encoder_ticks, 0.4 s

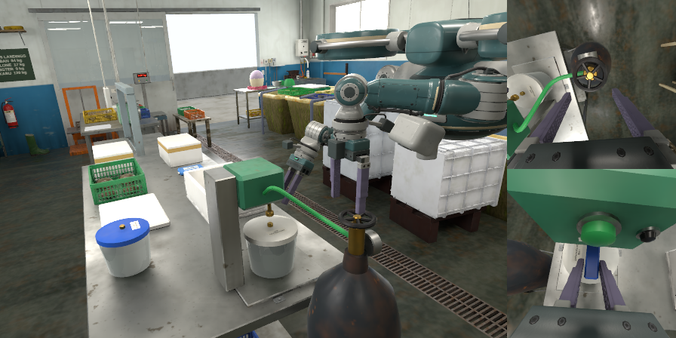R joints 10 37 -16 115 -155 79 28, 403 -250 223, 56 0 -83, 0 -100 0, 29. L joints 91 9 -85 57 -92 95 -139, 428 67 346, 0 0 -100, 12 99 0, 80. Torso joints 757. Camera 886 580 653, -40 -86 -32, -89 44 -6
2161,2471,1866,3355,284,2946,2361,29,3089,2155,1084,2694,1004,3131,463,80,757

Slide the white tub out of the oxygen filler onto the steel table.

2160,2473,1867,3362,284,2953,2364,46,3088,2155,1084,2695,1004,3130,463,80,757
